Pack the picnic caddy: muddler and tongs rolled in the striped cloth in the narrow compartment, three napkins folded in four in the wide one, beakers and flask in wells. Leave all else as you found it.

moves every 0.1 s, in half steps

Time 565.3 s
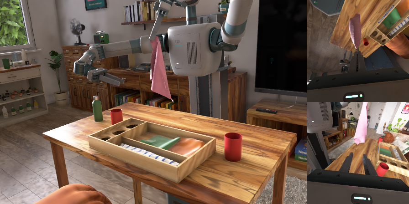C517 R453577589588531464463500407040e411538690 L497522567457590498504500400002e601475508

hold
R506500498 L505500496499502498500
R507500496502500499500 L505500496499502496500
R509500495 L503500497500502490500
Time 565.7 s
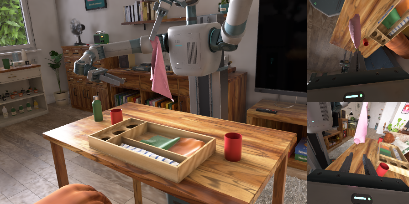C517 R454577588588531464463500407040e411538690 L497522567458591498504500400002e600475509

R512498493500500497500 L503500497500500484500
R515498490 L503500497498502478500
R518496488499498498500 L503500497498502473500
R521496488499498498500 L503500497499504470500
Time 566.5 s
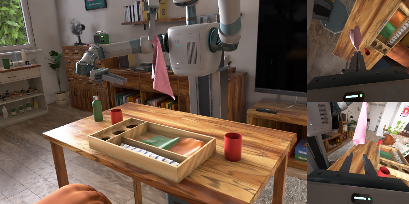C517 R459575585590527465463500407040e411539687 L497522566489599498500498400002e585471514

R521496488 L505500496499506467500
R521494488499500498500e502506519 L503500497500508469500
R520496486497500497500e502506519 L503502497500510469500
R518496488 L503502497503510472500
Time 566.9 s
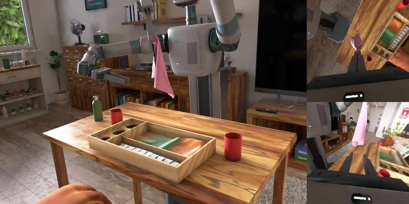C517 R461573583590525464463500407040e411539686 L497522567507600498495498400002e576470518

R517498489500500497500 L503502497501508476500
R515498493 L504500499502504483500
L506500498500504490500
hold
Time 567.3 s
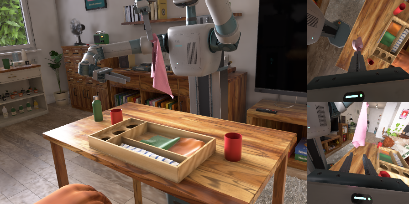C517 R463573582590524464463500407040e411539685 L497522567516599498492499400002e569471521

hold
L503502497
R503502497
hold
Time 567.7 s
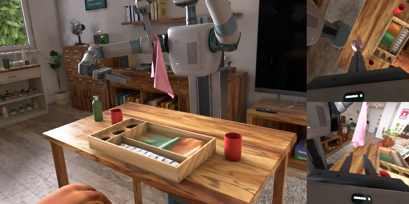C517 R463573582590524464463500407040e411539685 L497522566517599498491499400002e569471521

hold
hold
hold
L503500497502500499500
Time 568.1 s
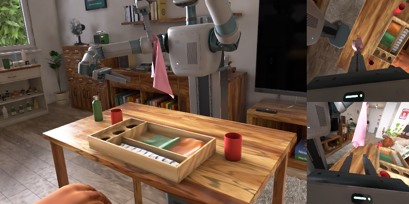C517 R463573582590524464463500407040e411539685 L497522566517599498491499400002e569471521

hold
hold
hold
hold
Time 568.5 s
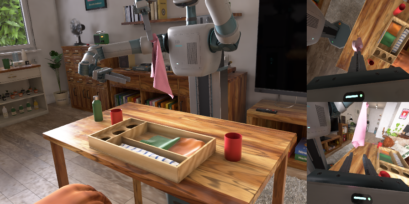C517 R463573582590524464463500407040e411539685 L497522566517598499491500400002e569471521

hold
hold
hold
hold
hold
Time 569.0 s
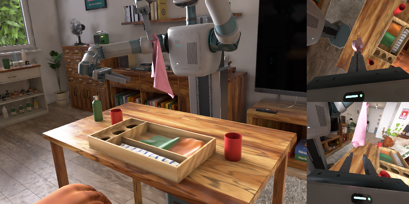C517 R463573582590524464463500407040e411539685 L497522566517598499491500400002e569471521

hold
hold
hold
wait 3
L502502496
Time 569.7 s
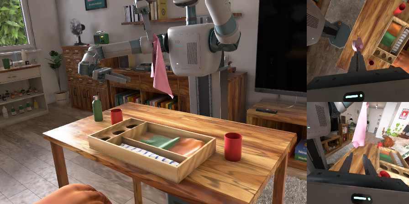C517 R463573582590524464463500407040e411539685 L497522566517598499491500400002e569471521

R503502500501500502500 L498502491500500503500
R500502503502500506500 L490502482501500504500e430490550
R495502504504498507500 L483502473501500507500
R492502506505498512500 L475504461501500507500
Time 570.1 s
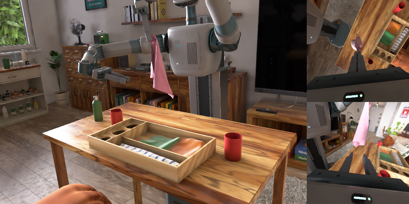C517 R462573583590527465463500407040e411538685 L495522564515599499492500400002e569471521

R491502508507498515500 L469506453500500510500
R489502509507500518500 L464508447500500510500
R490502510508500519500 L461506447500500513500e425506538
R488502510508500519500 L461506447500500513500e425504541
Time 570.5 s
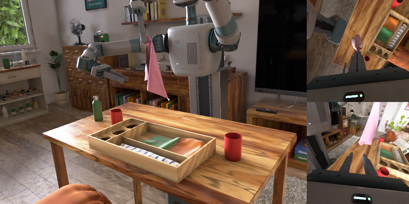C517 R460573585587536466464500407040e410535686 L488523556510600499492500400002e568474518

R489502512508502519500 L461506447500500513500e425502541
R489502512507502521500 L461508447500500513500
R489502512507504521500 L463508445500500513500
R489502512508506519500 L468512449499500511500
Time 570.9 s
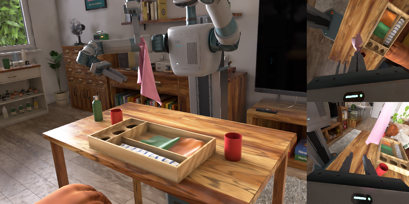C517 R457573587582547466462500407040e411530688 L482524547503600500492500400002e568477517

R487504513509506521500 L473514452499498511500
R488504517511506520500 L480520457500498510500
R488506520512508521500 L488526460500496510500e437504531
R489506522514510520500 L494530464499496508500
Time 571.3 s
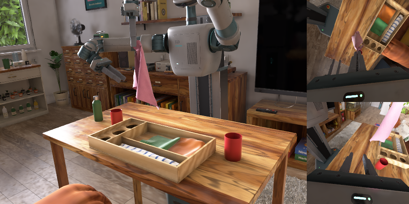C517 R455573590575557466458501409040e411527692 L478527541497600500493500400002e569480514

R489506522514510520500 L498534466499496508500
R492506519515512521500 L506536469499494508500
R494510515515512521500 L514538470499494508500
R505512509516512523500 L531540477499494508500
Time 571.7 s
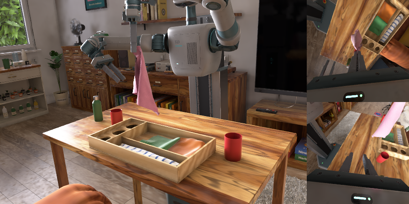C517 R453574594565568466452503412040e412523695 L478533536493600499497499400002e572484511

R511516504518510524500e507488531 L547542485500494510500
R519518498518510524500e506484523 L559546490500494510500
R522520495519510526500 L567550494502492509500
R525520492518510524500 L573552494501492507500e502504499
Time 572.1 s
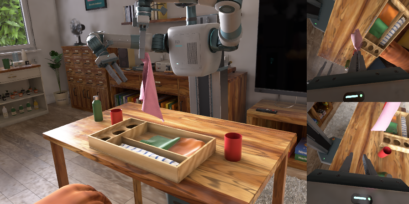C517 R455577594553579470446504416040e412517692 L487541534487599499501499400002e583488505

R525518490518510524500 L574550496502490506500e502500499
R527516488512510521500 L576550497504488505500e502500499
R530514486510508518500 L577550496505484503500e499502498
R530514483507506515500 L579550495506482501500e497502500
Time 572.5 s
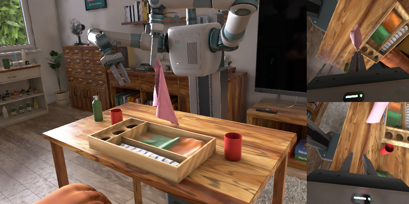C517 R459580592542587474442504419040e412512685 L499549534485599499508500400002e596492500

R532512482507504512500 L577548493506480501500e496500501
R530512480507504512500 L577550493507480499500e493502501
R532510479507504512500 L577550493507478499500e494502499
R532510479506504511500 L579550495507478499500e494500499
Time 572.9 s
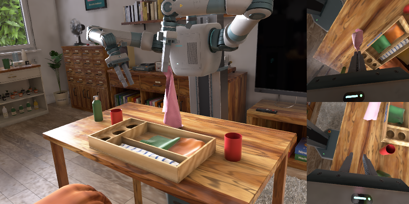C517 R464581589535591477439503420040e413508677 L511557533485599501520504402002e608497498

R532510479505504512500 L579548495506478501500
R533510480505504512500 L577548496507478499500
R532510482505504512500 L576550495507478499500
R530510480506504511500 L576550495507478499500
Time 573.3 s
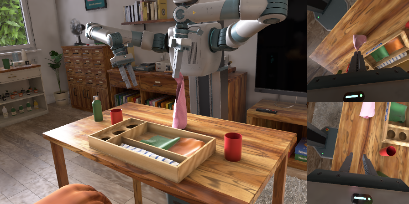C517 R469583586529593478438501422040e414504668 L524564533485599502532507406002e620502497

R530510480505504509500 L575548493507478499500
R530510480505502509500 L567546494509474498500
R529508481504502507500 L563542495510470497500e477492501
R526506481504502507500 L554540497509466495500e467486498
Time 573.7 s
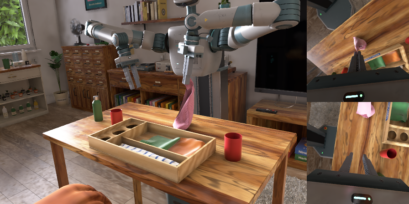C517 R473584583524595481436500423040e416501659 L535572533485599504546511412002e632508497

R524506482 L549538496511464494500e462482498
R524504482504500505500 L543536496511462494500
R523504481 L543536496512460493500
R523504481504500505500 L542536497511460494500
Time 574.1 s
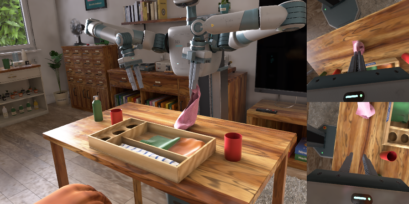C517 R477585581522596482436500423040e418499652 L542577533487599507565514425002e638510498

R523504481 L542536497509460492500
R523504481504500505500 L540536495509460492500
R523504481 L540534495511458491500
R522504482503500503500 L542534497511458491500
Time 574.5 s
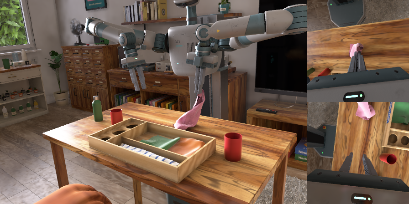C517 R480585578520597484436500423040e420498646 L548583532490599510581514443002e644514499

R522504482503500503500e488506533 L542536497511460491500
R522504482504500505500 L542536497510460490500
R523504481 L542536497508460491500
R523504481504500505500 L542536494508460491500
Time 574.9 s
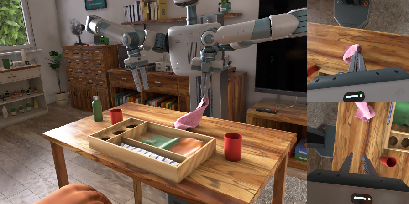C517 R484586575518597486436500423040e423496639 L555589532493599513592512464002e649517500

R523504481 L542536494508460491500e461486488
R522504482503500503500 L540536495510460490500e460484486
R522504482503500503500 L542534497508460488500
R522504482504500505500 L540534498508460488500
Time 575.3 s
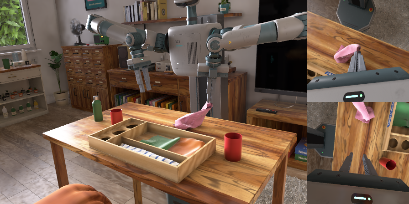C517 R487586573516598487436500423040e426495634 L561594532495599516599507486002e654520502

R522504482 L539534497507460489500
R522504482503500503500 L536534496507460489500
R520504481503500503500 L535532495507458489500
R520504483 L529528497507458489500
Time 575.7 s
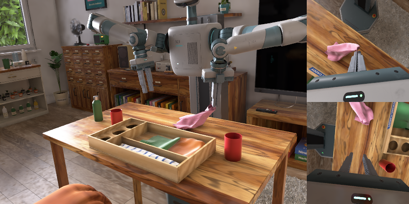C517 R490587570514598489436501423040e429494628 L567599532497598519600501510002e658523504

R520504483501500504500 L525524495507460489500
R520504483 L520522496505460491500
R519504482503500503500 L517520496505460491500
R517504483 L516520497505460491500e447480476
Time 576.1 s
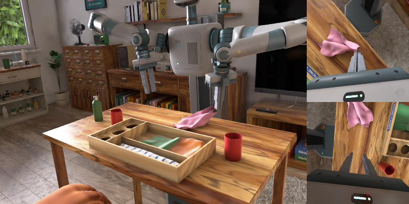C517 R493587567512599490436500423040e432494623 L570603532498598522594494532002e661525505

R519504485503500503500 L516520497507460489500e448478475
R519504485 L516520497507460489500
R519502485 L517520496507458489500
R519504485501500502500 L517520496504460489500
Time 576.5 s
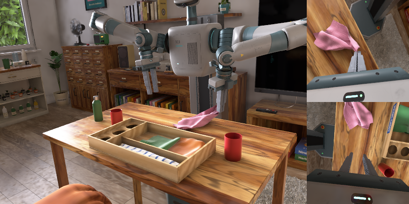C517 R496588565511599491436500423040e435493619 L573606532499597525584487553002e663526506

R517504483503500503500e475504533 L517520496504460489500
R519504485e477500532 L516520497504460489500
R519504485503500503500e477500532 L516520497505460488500
R519504485e474502534 L516520497505460488500
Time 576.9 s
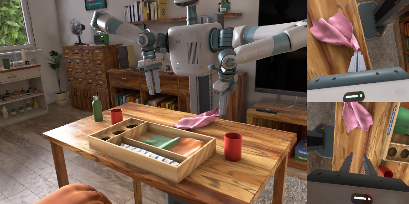C517 R499588563510599492436500423040e438493615 L575609532500596527569480570002e664527507

R517504483501500502500 L516520497505460488500
R517504483501500502500 L516520497505460488500
R519504485503500503500 L516520497505460488500
R519504485 L517520496505460488500
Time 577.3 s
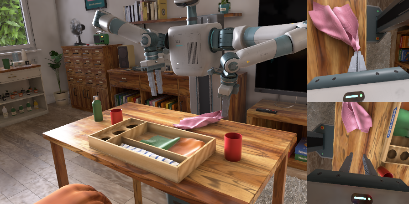C517 R501589560509599493436500423040e441493611 L578611532500595530549474583002e666528508

R517504483 L517520496504460486500
R519504485501500502500 L516520497504460486500
R517504486501500502500 L514520499504462486500
R511502488 L510514497504474492500
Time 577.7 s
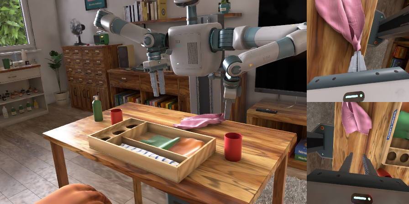C517 R504589558508599494436500423040e444493608 L580614532501595532527469591002e667530509

R506502492
L503504497502496499500
hold
hold
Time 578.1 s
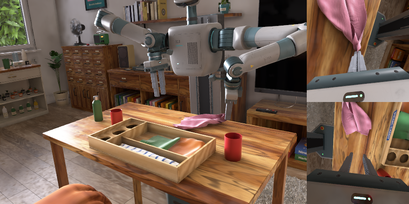C517 R504589558508599494436500423040e445493607 L581615532501594533524468592002e668530509

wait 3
R500500497
R499500496
hold
R500500497
hold
hold
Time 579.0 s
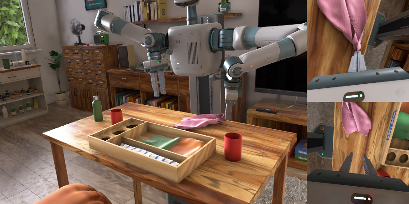C517 R504589558508599494436500423040e445493607 L581615532501594533524468592002e668530509

R505502496501500502500 L503506497500490497500
R506502492 L506510498502484496500
R508502491 L507510496502482493500
R506502492 L505508496502488496500
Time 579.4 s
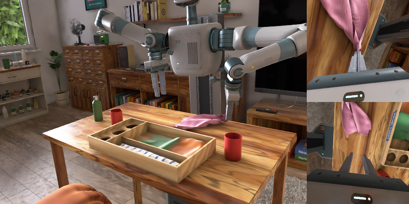C517 R505589557507600494436500423040e446493606 L582616531501594533516467593002e668530509

hold
L500504497
hold
hold
R503502497501498502484
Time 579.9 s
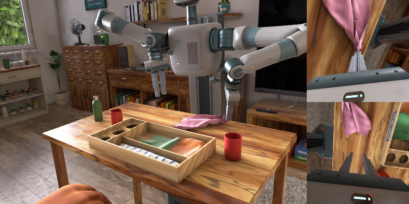C517 R505589557507600494436500423040e446493606 L582616531501594534514467593002e668530509

R504502499500494503500
R509504498500486503500
R512506498498478501500
R516508497498468501500
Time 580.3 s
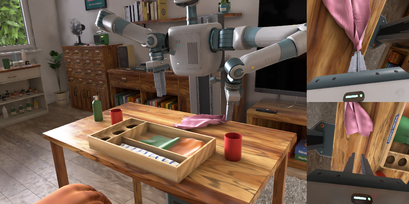C517 R507589557507600495443499418024e447494605 L582616531501594534514467593002e668530509

R517510496497460503500
R520510496498454504500
R522512498498452504500e461510535
R522510498498452504500e461508535
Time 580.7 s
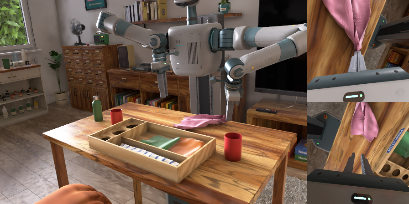C517 R510591557506600495465497406024e448496602 L582616531501594534515467593002e668531509

R522510498497454503500e460510536
R522510498497454503500e458514534
R522512498497454503500e460512533
R522512498498452504500
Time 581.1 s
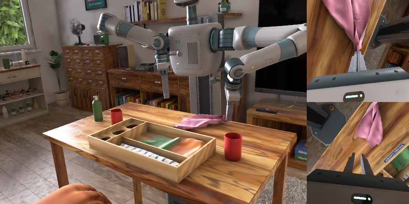C517 R513592556506600495491495400024e450498600 L582616531501594534515467593002e668531509

R523510497498452504500
R523510497498452504500
R522510495497452503500
R520512496497454503500
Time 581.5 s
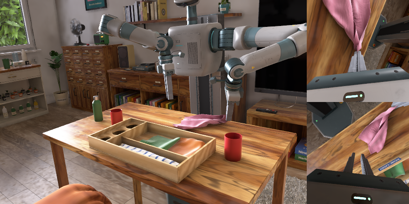C517 R517594556506600495519494402024e452500597 L582616531501594534515467593002e668530509

R522512498497454503500
R522512498500452503500
R523514497500452503500
R523516497498452504500e465510526
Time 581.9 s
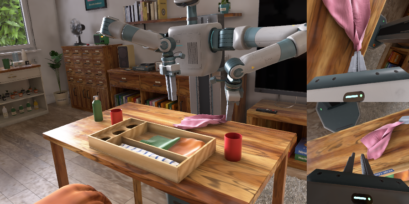C517 R520596556506600496545494411024e453503595 L582616531501594534515467593002e668530509

R522520498498454504500e465508526
R522520498498452504500e466508525
R522520498500452503500e466508525
R522520498500452503500e465512524 Le453478471
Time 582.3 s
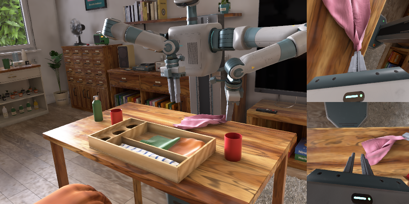C517 R523599556505600496567494426024e456505592 L582616531501594534515467593002e668531509

R520520496500454503500
R522522498501454504500
R522522495501454504500
R523522497500452503500
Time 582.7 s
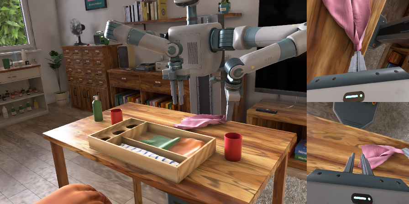C517 R527602556504600498585496447024e459508589 L582616531501594534515467593002e668530509

R522520495500452503500
R522520498500452503500
R522522498500454503500
R522522498500454503500
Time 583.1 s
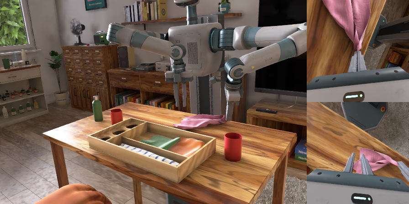C517 R530605556503600499596497472024e462512586 L582616531501594534515467593002e668530509

R522522495500452503500
R522522495500452503500e471502519
R520522496500452503500
R522522498500452503500
